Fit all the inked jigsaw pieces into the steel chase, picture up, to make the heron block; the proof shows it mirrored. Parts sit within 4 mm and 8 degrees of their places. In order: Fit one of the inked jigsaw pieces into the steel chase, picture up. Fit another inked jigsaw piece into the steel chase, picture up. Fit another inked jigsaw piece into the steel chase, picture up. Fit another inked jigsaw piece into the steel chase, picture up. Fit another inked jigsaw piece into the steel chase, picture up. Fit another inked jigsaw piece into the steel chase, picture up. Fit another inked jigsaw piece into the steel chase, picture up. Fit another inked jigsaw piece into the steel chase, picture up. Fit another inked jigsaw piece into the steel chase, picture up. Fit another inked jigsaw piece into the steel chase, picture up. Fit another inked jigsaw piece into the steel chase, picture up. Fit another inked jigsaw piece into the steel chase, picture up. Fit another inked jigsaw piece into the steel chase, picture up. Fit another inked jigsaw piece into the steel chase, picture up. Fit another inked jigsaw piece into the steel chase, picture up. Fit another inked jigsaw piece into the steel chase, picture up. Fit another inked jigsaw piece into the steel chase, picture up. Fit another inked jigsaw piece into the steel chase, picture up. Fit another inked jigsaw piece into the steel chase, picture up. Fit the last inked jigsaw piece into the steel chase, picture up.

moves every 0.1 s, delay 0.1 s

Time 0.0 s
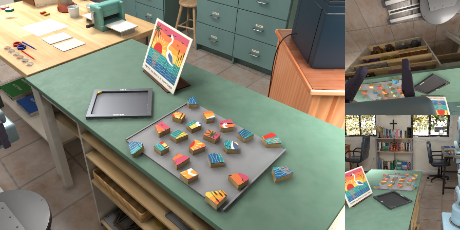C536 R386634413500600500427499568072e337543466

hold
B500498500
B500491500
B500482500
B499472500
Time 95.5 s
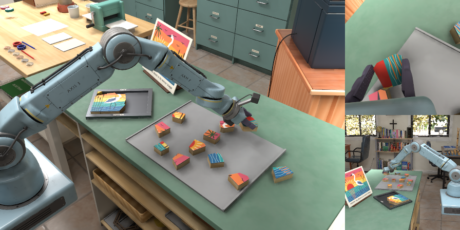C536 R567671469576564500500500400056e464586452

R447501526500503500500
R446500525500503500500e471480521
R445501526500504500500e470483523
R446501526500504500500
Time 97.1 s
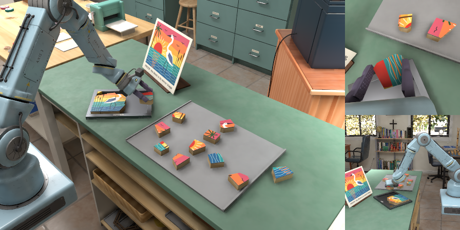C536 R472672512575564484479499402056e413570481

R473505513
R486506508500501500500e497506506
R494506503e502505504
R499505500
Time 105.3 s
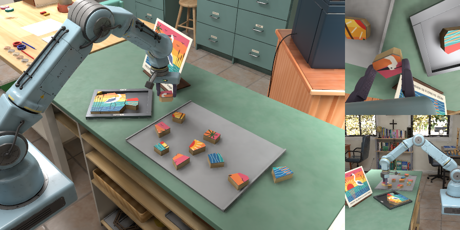C536 R483672521500600499401500516051e445575464

R447500532500504500500
R446500532500504500500
R447500531500504501500
R448500531500504501500
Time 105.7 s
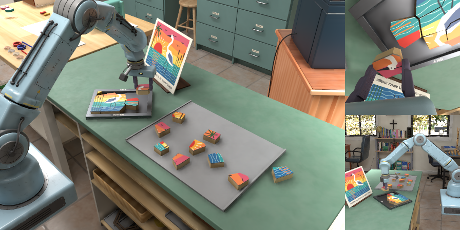C536 R456672536499600499403500523051e433573473

R454502528500503500500
R461505523500502500500
R475508515500502500500
R487510508
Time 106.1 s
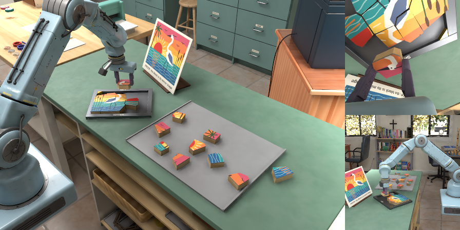C536 R442674545500600499404500526051e424575481

R495509503
R498506501
R500503500
hold
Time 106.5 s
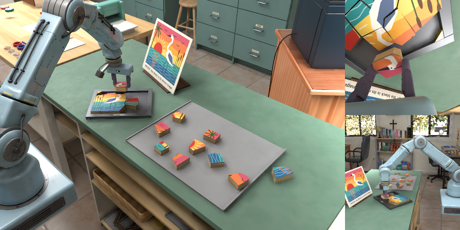C536 R441677545500600499404500527051e424576482

hold
hold
R500503501
R499507501500500499500
R499509501
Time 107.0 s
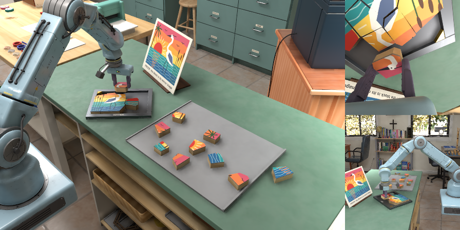C536 R441678546500600499404500527051e424577483

R500509500
R501507498
R500503496
R500503497
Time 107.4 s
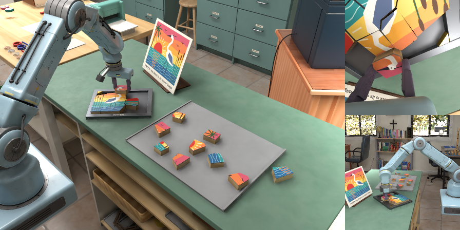C536 R441681545500600499404501527051e424578483

R500506499
R500509500
R499508501
R499506501
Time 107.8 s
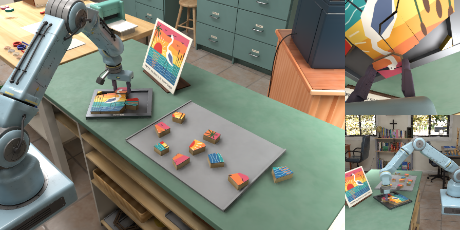C536 R441684545500600499404501527051e425579485

R499503501
hold
hold
hold
R500500500500500500510
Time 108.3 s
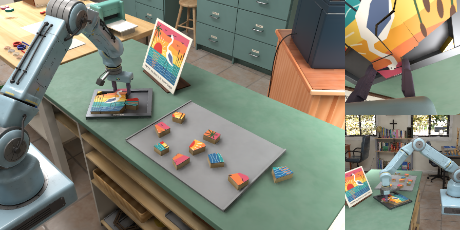C536 R440685545500600499404501527051e425580485

R500500500500500500505
hold
hold
R500499500
R500497500
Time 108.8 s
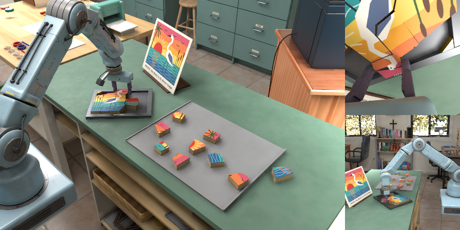C536 R440685545500600499404501527056e425580485

R499493500
R499489500
R501486498500501500504
R504483494500503500500
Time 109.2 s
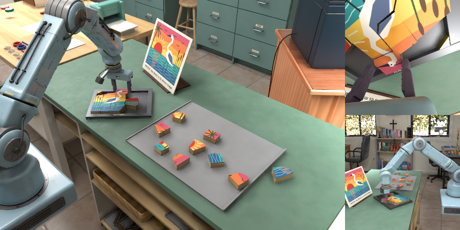C536 R440681545501600499404501527056e424577483

R510481485500507500500
R519483472500513500500
R527487461500520500500
R532492453500524500500
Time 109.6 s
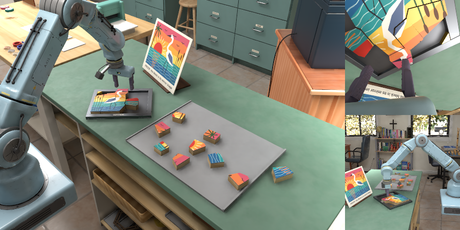C536 R447674536501600499409501541060e425569475

R535495449500525500500
R536498447500526500500
R535500448500526500500
R535500448500526500500
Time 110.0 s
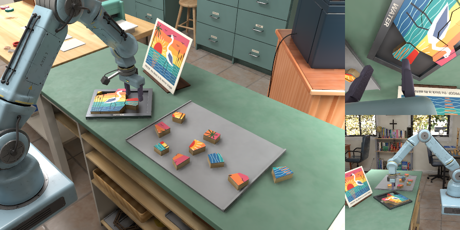C536 R462672513500600499432501573060e429563463

R536500448500525500500
R536500448500526500500
R536500448500526500500
R534500449500525500500
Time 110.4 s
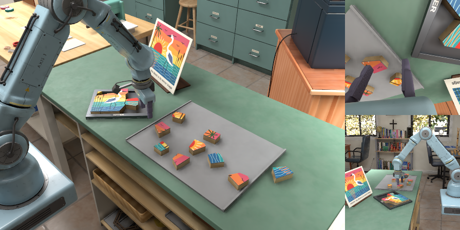C536 R478672491500600500466500594060e435561454

R535501448500526500500
R536500447500526500500
R536500448500526500500
R535500448500526500500
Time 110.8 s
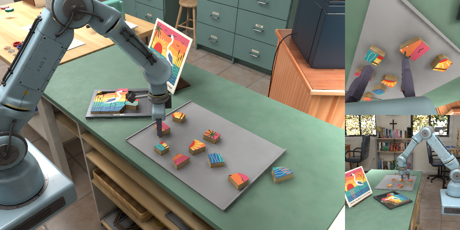C536 R494672468500600500505500600060e443561445

R533501452500524500500
R529504458500521500500
R522507468500516500500
R514509481500510500500
